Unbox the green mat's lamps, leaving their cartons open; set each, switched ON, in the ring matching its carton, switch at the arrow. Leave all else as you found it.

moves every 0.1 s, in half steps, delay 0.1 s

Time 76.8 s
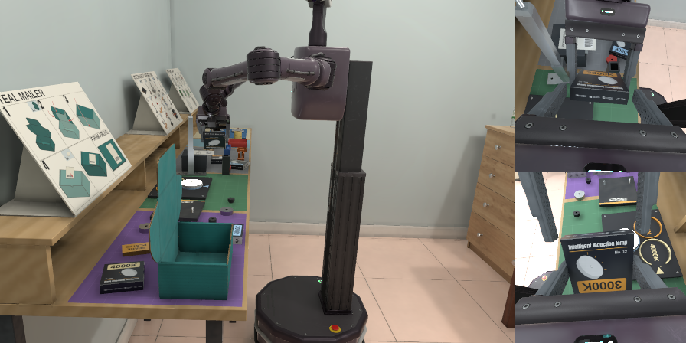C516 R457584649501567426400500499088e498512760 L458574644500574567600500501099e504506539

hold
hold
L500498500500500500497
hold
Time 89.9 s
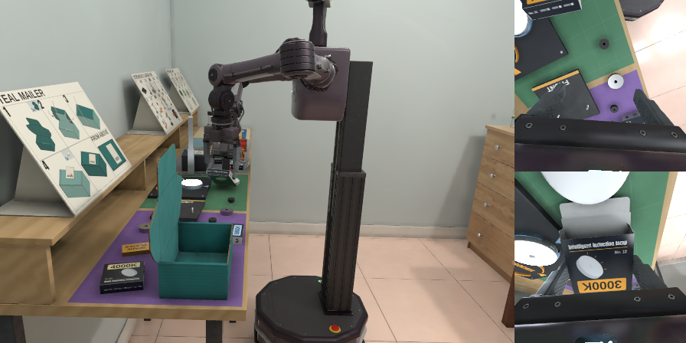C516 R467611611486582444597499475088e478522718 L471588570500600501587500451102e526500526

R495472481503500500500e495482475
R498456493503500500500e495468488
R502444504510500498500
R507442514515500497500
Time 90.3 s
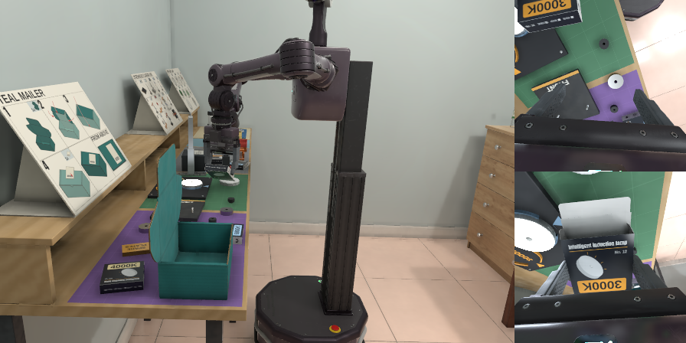C516 R466603608487584448597500475088e477515714 L471588570500600501587500451102e526500526

R506450515514500496500
R505466512510500498500
R504484508506500499500
hold
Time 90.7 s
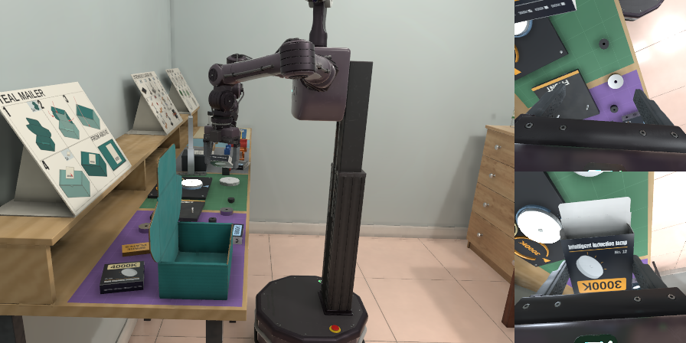C516 R467595610488588454597500475088e477509713 L471588570500600501587500451102e526500526

R502498501
R502498501
hold
R502498507500506497500
R503498515499514492500
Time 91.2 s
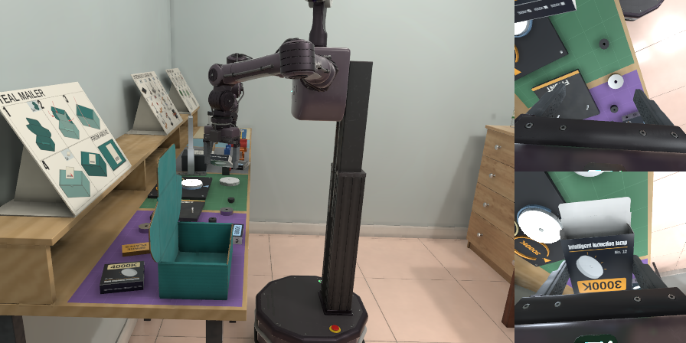C516 R467595611488588455596499473088e477509713 L471588570500600501587500451102e526500526

R503498528500528484500
R503498537501538480500
R504496545501548477500
R505496551500554474500
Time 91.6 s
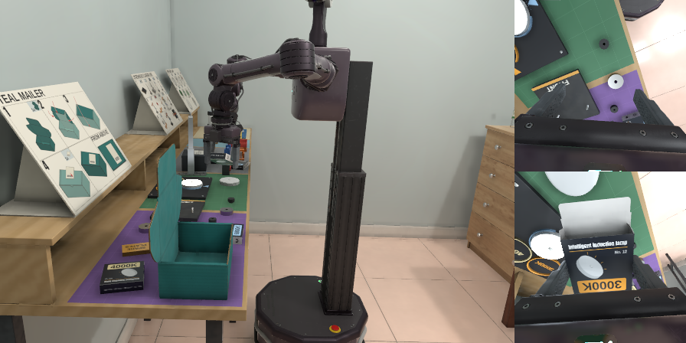C516 R467595618489590458584486447088e478511719 L471588570500600501587500451102e526500526

R505496551500556472500
R505498551502558473500
R505498551500558474500
R505498551502558476500
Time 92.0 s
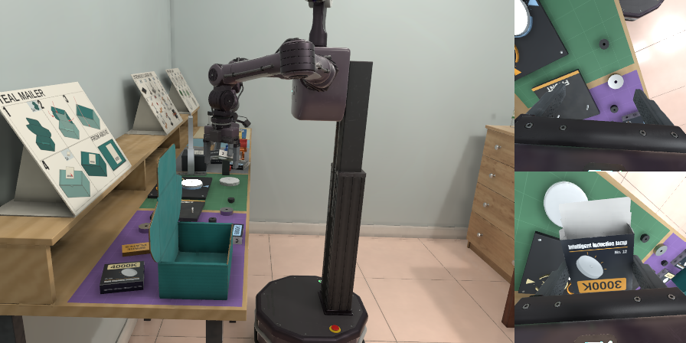C516 R468594629490592463548472417088e480515727 L471588570500600501587500451102e526500526

R505496554502558476500e510504529
R503496552501558477500e511504530 L502498504499500502504
R506498552502558478500e510502532 L504500514499504502500
R506498552502558478500 L505504528500512500500
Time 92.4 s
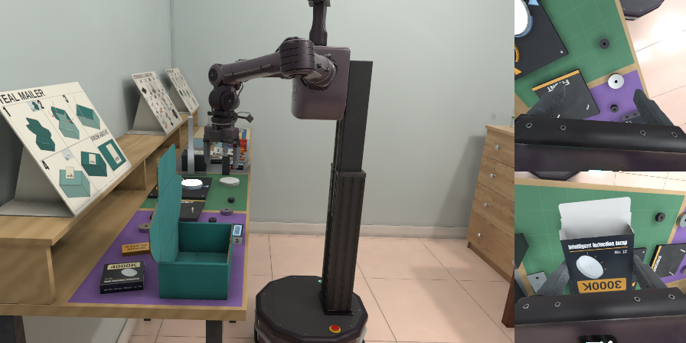C516 R468594640491594468502468405088e482516735 L471588571500600500587501450102e526499526

R503496552502560478500 L503506549500520500500
R505496551502560478500 L503510572500528500500
R503496552503560481500 L504514589500536500500
R503496552503560481500 L506516599500540500500
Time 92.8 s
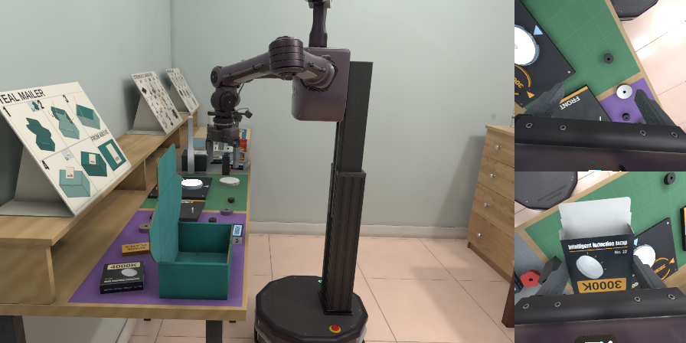C516 R469593651493596473454473415088e485517742 L471591586500600500574500433106e515498532

R505498551504560483500e514498524 L508518603500542500500e420488559
R505498551504560483500e512478523 L507516604500542500500e420488569
R505496551503562484500e514474524 L507516602500542500500e425494575
R505496551504562485500e514472524 L507518602502542501500e432500579
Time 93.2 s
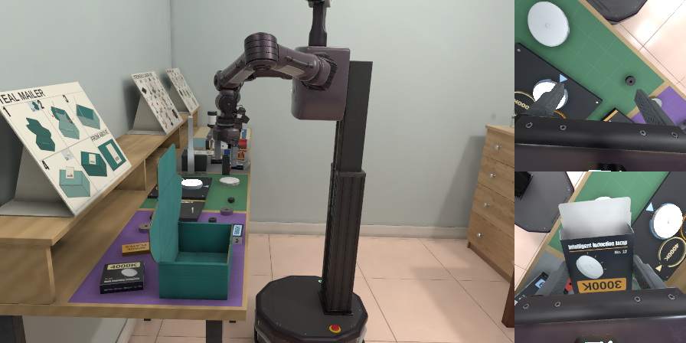C516 R469593663494598479418483446088e489514748 L472595609500600500549500413106e498495547

R505496551504560485500e513480521 L507518602502542501500
R506496549504560485500e515480523 L506518599500540500500
R505496551505562488500e516478521 L505522588500536500500e455490592
R505496551506562489500e518482522 L505528572502530501500e469466597
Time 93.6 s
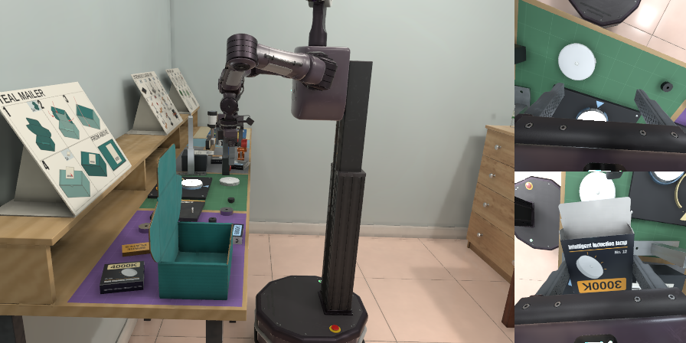C516 R470592674495599484401494490088e493509754 L473600630501600500520500402106e486495567

R506496549505562488500e517478520 L504530545502520501500e482468578
R506494549506562489500e517478520 L504530524502510501500e489486551
R506496546506562492500e517476517 L502526510e493500528
R504496545506562492500e518470515 L501516498e495506512
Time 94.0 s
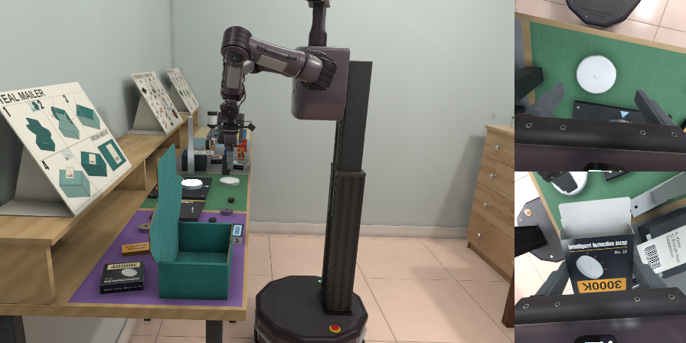C516 R471592685497599490407501537088e497504759 L474607638500600500510500401106e483491580

R503496547506562492500e517474514 L501508496
R504496548506562492500e518478515
R506496549507562495500e518478512 L501498498500502500500
R506496549507562495500e518492515
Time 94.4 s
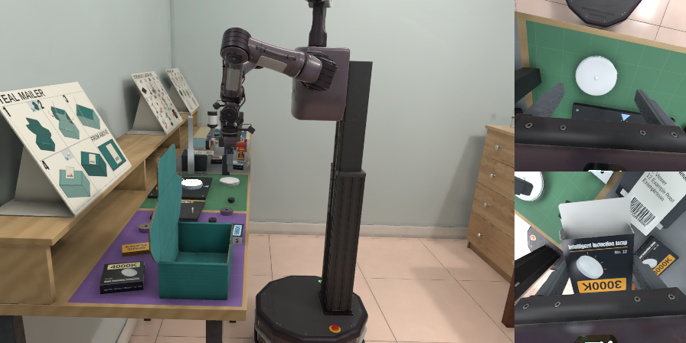C516 R471591696498600496435502576088e502498762 L474608637500600500510500400106e482491580

R506496544505556497500e517502514 L503498500500500500500
R503496537505548497500e514494511
R502496525504534498500e509486505
R501496514503522500500e504486501
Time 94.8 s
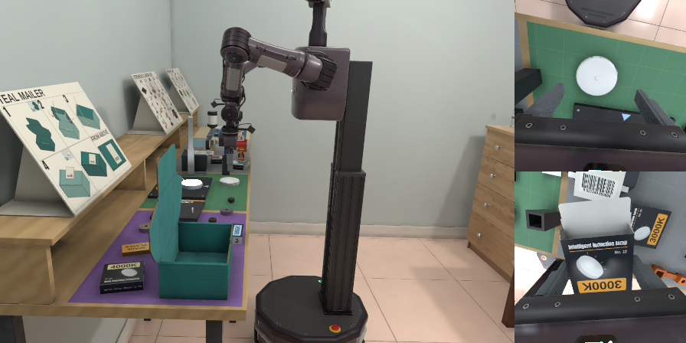C516 R472591705500600499467501594088e506497766 L474608637500600500510500400106e482491580

R503498505503510500500
hold
R501500498500500500500
R501498498
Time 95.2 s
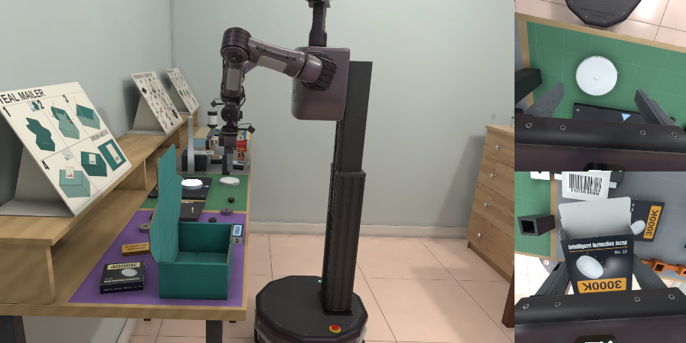C516 R472591706500600500471500596088e506496766 L474608637500600500510500400106e482491580

hold
hold
R503498497 L503500497
R504498495 L502500494
hold
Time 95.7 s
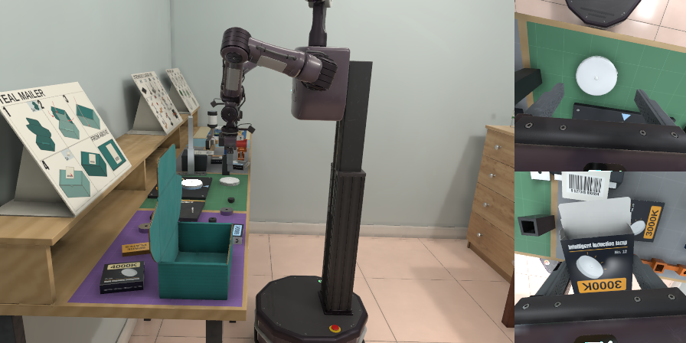C516 R472591706500600500471500596088e506496766 L474608637500600500510500400106e483491580

R503498497
hold
hold
L503506500502490501497
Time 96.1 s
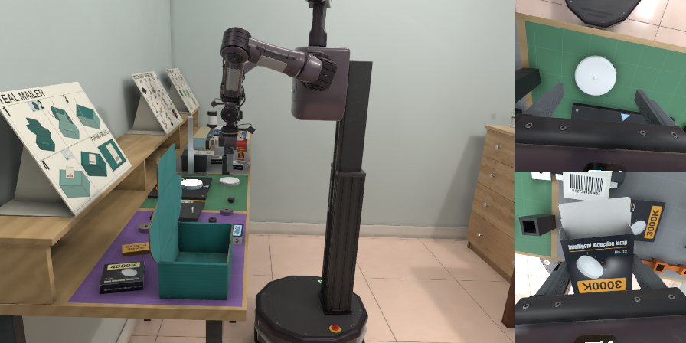C516 R472590705500600500471500596088e506496765 L474608637500600500510500400106e483491580

L503516503504478501500
L502530504506462502500
L503540505507450504500
L503542505507452504500
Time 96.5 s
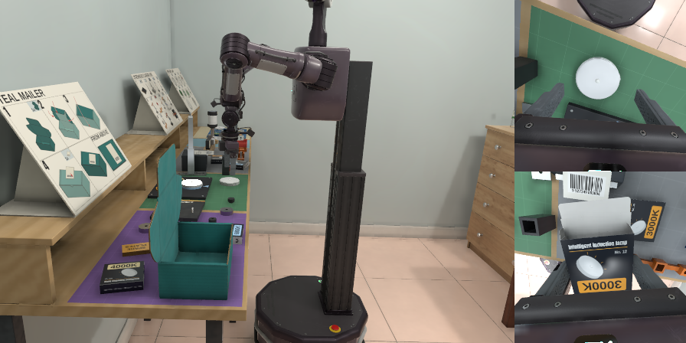C516 R472590705500600500471500596088e506496765 L474614638498600504536504407103e481498578

L505540504507464504497
L504534501506480502500
L503528500502492501497
L501520498
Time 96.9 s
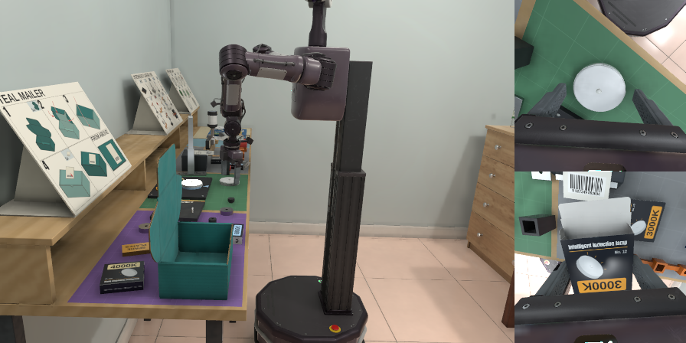C516 R472590705500600500471500596088e506496765 L474622639496600507553508415097e481505577

L503514500500500500497
hold
L501500498500500500497
hold
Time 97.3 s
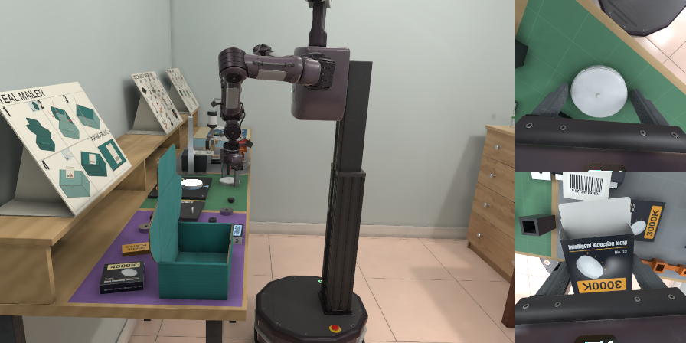C516 R472590705500600500471500596088e506496765 L474624639496600506553508415091e480506578

L503498497500500500497
hold
L503500500502500501497
L503500500
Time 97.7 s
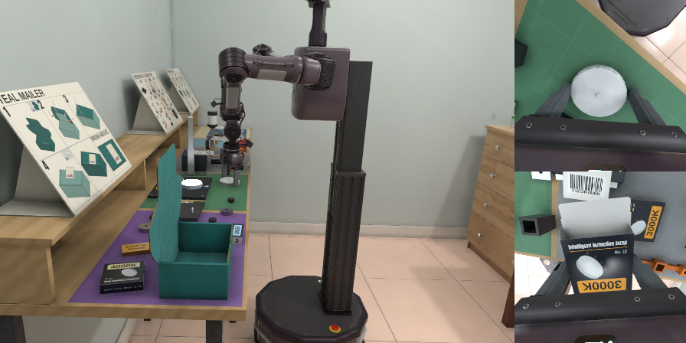C516 R472590705500600500471500596088e506496765 L474624639496600507553508415085e480506577

L503500497500500500497
hold
L501498498500500500497
hold
